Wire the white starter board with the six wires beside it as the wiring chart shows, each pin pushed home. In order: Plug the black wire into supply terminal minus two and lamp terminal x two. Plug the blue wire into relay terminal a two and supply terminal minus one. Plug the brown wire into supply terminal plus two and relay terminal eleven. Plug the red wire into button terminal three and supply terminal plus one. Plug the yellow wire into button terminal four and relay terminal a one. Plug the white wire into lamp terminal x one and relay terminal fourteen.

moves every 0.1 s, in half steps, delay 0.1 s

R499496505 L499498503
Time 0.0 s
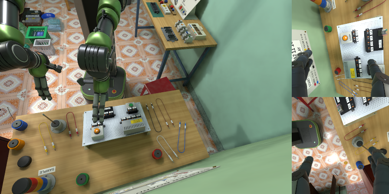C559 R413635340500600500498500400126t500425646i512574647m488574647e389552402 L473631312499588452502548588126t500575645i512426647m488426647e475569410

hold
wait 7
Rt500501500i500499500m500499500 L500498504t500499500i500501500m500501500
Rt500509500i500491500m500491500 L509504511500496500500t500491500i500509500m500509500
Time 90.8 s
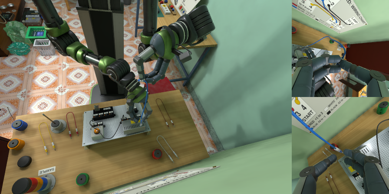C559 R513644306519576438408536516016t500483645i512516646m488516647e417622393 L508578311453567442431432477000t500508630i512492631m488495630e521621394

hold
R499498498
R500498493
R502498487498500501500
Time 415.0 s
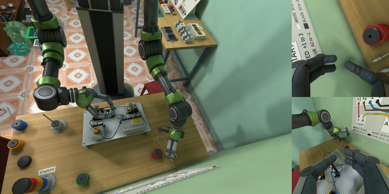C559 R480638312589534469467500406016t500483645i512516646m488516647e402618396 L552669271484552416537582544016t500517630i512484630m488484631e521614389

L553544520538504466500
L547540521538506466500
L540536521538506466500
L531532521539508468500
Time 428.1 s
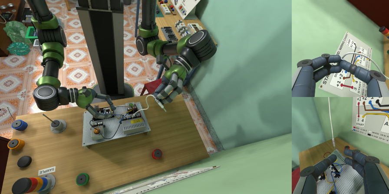C559 R480638312589534469467500406016t500483645i512516646m488516647e402618396 L521584297452502412461589523000t500508630i512492631m488496629e518617402

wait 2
R502498503503506501500
R508500507506512503500
R516500512513522506500
R521500513519530510500
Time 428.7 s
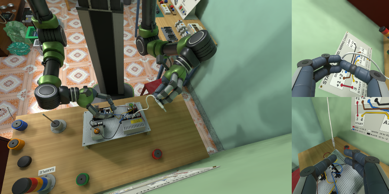C559 R481638312587536466463502407016t500483645i512516646m488516647e402618397 L521584297452502412461589523000t500508630i512492631m488496629e518617402

R525498515522536510500
R528498516523538512500
R528498516523540512500
R530500515523540512500
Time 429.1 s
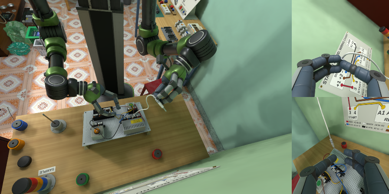C559 R485638314576546455445510417016t500483645i512516646m488516647e401619404 L521584297452502412461589523000t500508630i512492631m488496629e518617402

R530500515522540510500
R530498515524540509500
R528498516524540509500
R528500516525540511500
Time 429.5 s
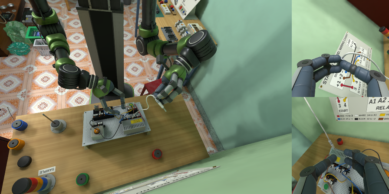C559 R490639315561558446427516434016t500483645i512516646m488516647e399619408 L521584297452502412461589523000t500508630i512492631m488496629e518617402

R529500513523540512500
R530498512522540510500
R530498512522538510500
R530498512524538509500
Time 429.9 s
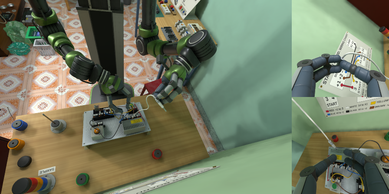C559 R494639317544569443413519455016t500483645i512516646m488516647e399619407 L521584297452502412461589523000t500508630i512492631m488496629e518617402

R530500508522536510500
R532500500518532508500
R535502484515524505500
R537504472509516504500
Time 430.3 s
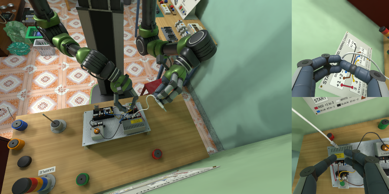C559 R499640318529578444405518475016t500483645i512516646m488516647e403619402 L521584297452502412461589523000t500508630i512492631m488496629e518617402

R530502468
R523502475503504501500
R511500487
hold
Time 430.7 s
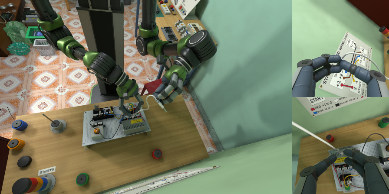C559 R504641313525580445403518481016t500483645i512516646m488516647e409618397 L521584297452502412461589523000t500508630i512492631m488496629e518617402

hold
L498498504
hold
hold
hold
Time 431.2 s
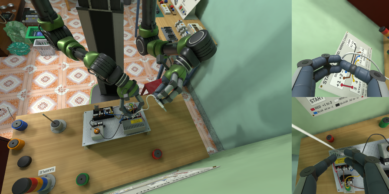C559 R505641312525580445403518481016t500483645i512516646m488516647e410618396 L521584297452502412461589523000t500508630i512492631m488496629e518617402

hold
R498498504
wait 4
R498498501499502498500
R499498498500504496500
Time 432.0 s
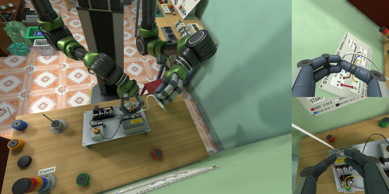C559 R504641313525580445403518481016t500483645i512516646m488516647e410618396 L521584297452502412461589523000t500508630i512492631m488496629e518617402

R501498497499506494500
R501500497499506494500
R501500497497504495500
R501500497497504495500
